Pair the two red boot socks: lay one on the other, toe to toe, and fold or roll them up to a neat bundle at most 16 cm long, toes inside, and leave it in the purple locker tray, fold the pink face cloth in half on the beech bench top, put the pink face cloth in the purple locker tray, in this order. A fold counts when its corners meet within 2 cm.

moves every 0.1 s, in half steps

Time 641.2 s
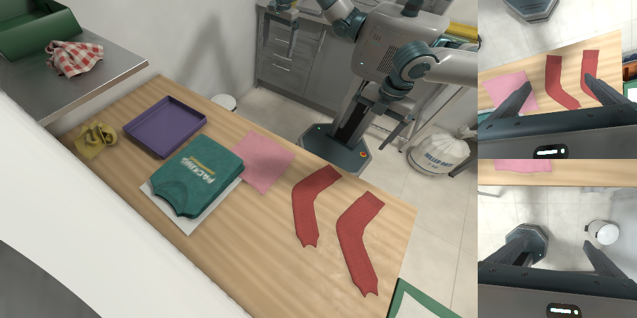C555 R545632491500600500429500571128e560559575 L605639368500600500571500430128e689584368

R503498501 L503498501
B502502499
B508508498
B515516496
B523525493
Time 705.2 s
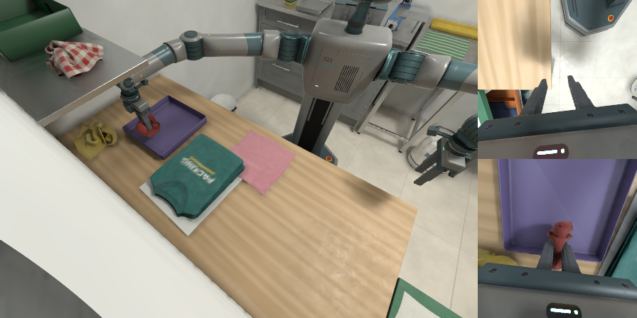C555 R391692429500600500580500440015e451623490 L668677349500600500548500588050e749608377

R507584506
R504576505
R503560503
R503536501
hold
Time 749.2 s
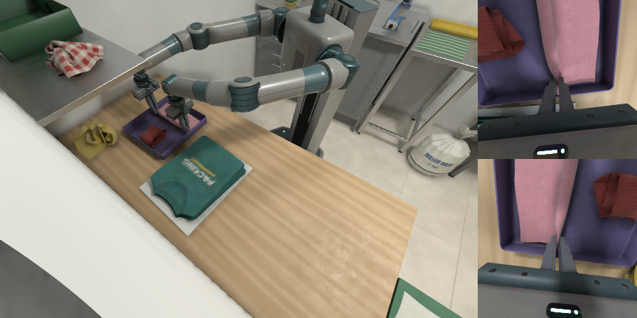C555 R387703470500600501440501420007e453628524 L433703436500600500560500580008e507616396

hold
hold
hold
R504498500500500500529 L502498499500500500529
hold
hold
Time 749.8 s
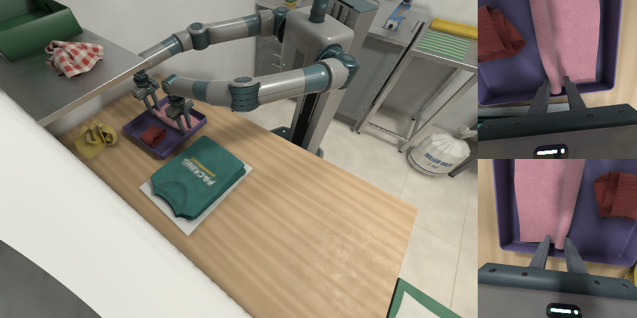C555 R387703470500600501440501420036e453629523 L433703436500600500560500580037e507616396

hold
R505494502 L503494501
R505472502 L503474501
R505446502 L504446500
R509410505 L506412504
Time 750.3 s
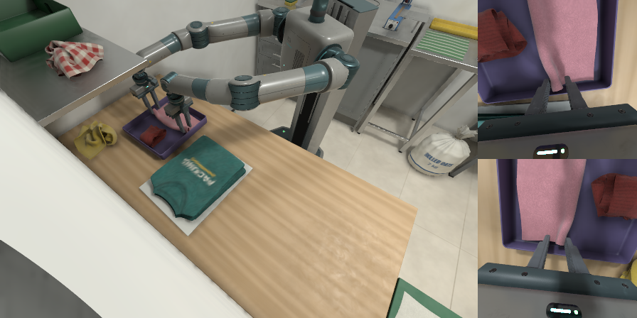C555 R387699470500600501440501420036e453627524 L433699436500600500560500580037e507614396

R514386511 L512386512
R528376531 L527376529
R544376552 L542378549
R560390572 L556390569e512428512
R566406582 L563406579e510432517
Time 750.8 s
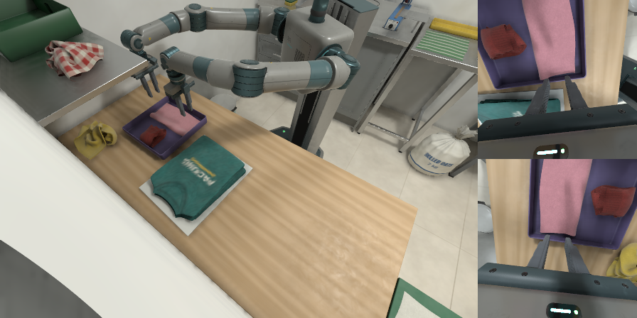C555 R391678476499600501440500420036e451614538 L438678442499600500560500580037e510601396

R562430577 L561428575e507442521
R554450563 L551450562e504462518
R536472540 L536472539
hold
L509494505
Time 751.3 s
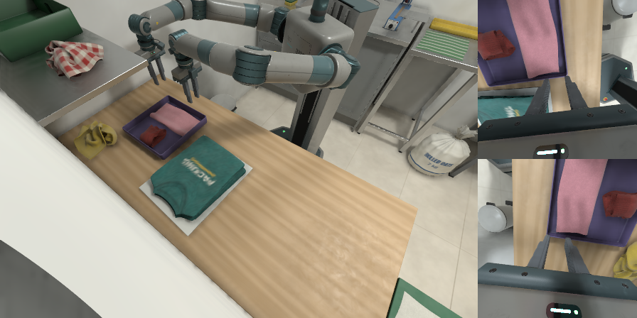C555 R400668488500600501440500420036e451608556 L447668453500600500560500580037e512592398

hold
hold
hold
hold
R504496500 L503498501
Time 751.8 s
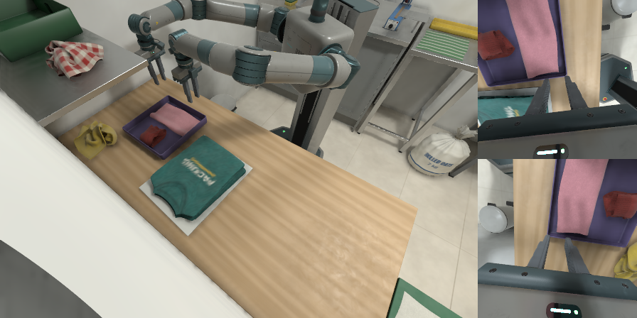C555 R400668488500600501440501420036e451608556 L447668454500600500560500580037e512592398

hold
hold
R503496501
hold
hold
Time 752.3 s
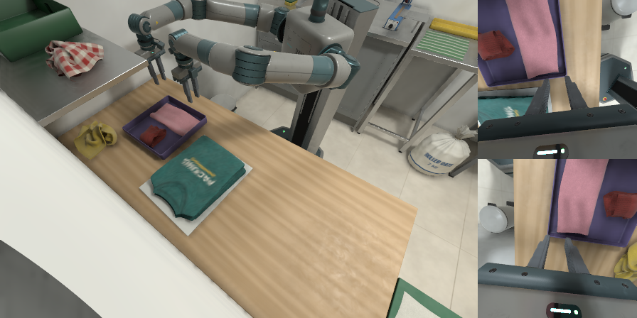C555 R401668489500600501440501420036e451608556 L447668454500600500560500580037e512592399

done
